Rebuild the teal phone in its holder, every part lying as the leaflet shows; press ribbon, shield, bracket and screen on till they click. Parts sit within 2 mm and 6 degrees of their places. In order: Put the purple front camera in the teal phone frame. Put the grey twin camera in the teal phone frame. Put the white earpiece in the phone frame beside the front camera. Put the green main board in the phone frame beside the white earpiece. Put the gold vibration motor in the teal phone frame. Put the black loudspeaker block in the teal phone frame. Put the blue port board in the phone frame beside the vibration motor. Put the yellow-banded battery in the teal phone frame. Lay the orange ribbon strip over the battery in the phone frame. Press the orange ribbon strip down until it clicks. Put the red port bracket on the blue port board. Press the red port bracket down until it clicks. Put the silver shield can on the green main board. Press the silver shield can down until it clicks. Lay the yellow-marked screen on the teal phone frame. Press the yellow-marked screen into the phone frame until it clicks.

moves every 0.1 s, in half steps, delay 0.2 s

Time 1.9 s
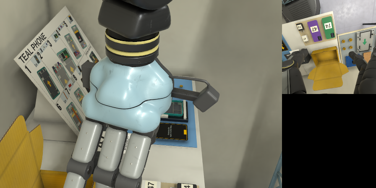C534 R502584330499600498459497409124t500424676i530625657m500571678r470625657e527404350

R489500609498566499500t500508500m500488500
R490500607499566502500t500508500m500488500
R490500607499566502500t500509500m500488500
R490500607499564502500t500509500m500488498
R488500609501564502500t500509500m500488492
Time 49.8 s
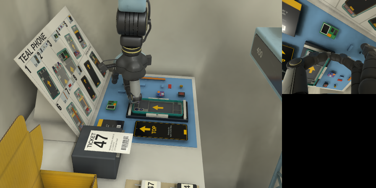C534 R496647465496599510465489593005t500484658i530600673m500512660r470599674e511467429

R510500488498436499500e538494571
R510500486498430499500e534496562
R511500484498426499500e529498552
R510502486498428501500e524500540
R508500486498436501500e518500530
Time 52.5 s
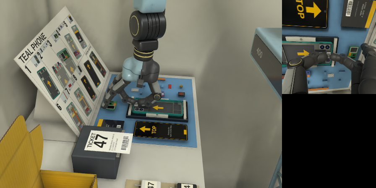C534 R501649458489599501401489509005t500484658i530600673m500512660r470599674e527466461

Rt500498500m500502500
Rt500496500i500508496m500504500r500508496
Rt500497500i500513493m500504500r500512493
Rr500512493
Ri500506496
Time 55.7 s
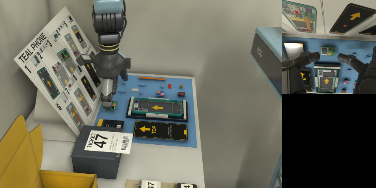C534 R481647461500600500509500600048t500463658i530625657m500534661r470622660e501476408

R503518497
R503524497
R502522499
R502518499
R500512500
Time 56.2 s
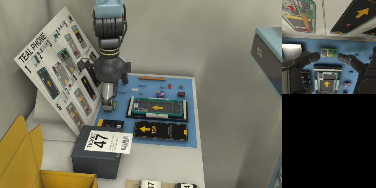C534 R481650460500600500509500600048t500463658i530625657m500534661r470622660e500478410

R500506500
R500502500
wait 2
Rt500503500m500497500r500503497
Rt500504500m500495500
Rt500504500
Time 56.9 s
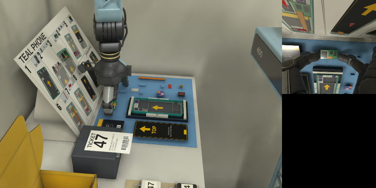C534 R481653460500600500509500600048t500463658i530625657m500534661r470622660e499480412

Rm500495500
Rm500498499
Rt500504499i500496503m500496498r500501499
Ri500493506m500495498r500497502
Rt500505498i500493506r500494505
Ri500492506r500494504
Ri500492506r500497502
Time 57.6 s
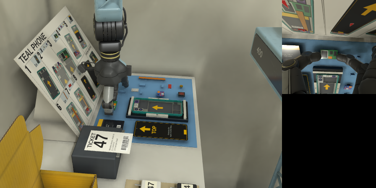C534 R481653460500600500509500600040t500467658i530621659m500530660r470619662e499480412

Ri500492506r500498501
Ri500492505r500501499
Ri500492505
R500494500i500492505
R500480500t500504499i500493504r500502498
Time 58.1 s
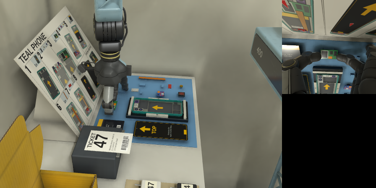C534 R481653460500600500509500600040t500467658i530610668m500530660r470609670e499480412

R517470499
R550470500501500498500
R579478502
R591490503502500501500
R588498505502500501500
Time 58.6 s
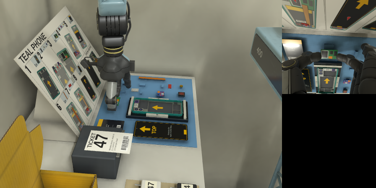C534 R486648460500600500509500600040t500467658i530601673m500531660r470605672e502475412

R576500503501500498500e529476558
R554504501e519488541
R530508498
R515510500
hold
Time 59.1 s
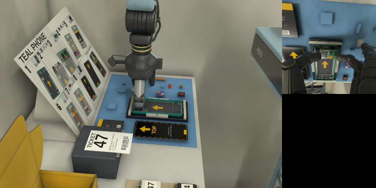C534 R506646461500600502509498600040t500467658i530601673m500531660r470605672e511466428

hold
hold
hold
hold
R501504496502500501500
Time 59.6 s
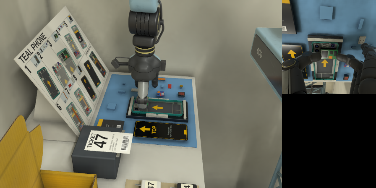C534 R508648461500600502509498600040t500467658i530601673m500531660r470605672e512467430

R502508494
R503508497
hold
hold
R500500500
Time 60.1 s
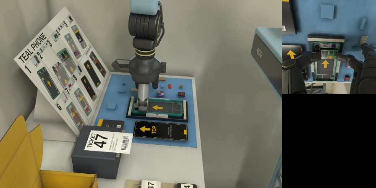C534 R508649460500600503509497600040t500467658i530601673m500531660r470605672e512467433

hold
hold
hold
R498500499
hold
hold
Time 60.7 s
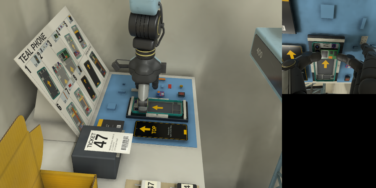C534 R508649460500600502509498600040t500467658i530601673m500531660r470605672e512467434

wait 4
Rt500502499m500497499r500503498
Rt500501500m500499500r500501500
Rt500499500m500501500
hold
Rt500498500m500502500
Rt500497500i500510494m500503500r500508495
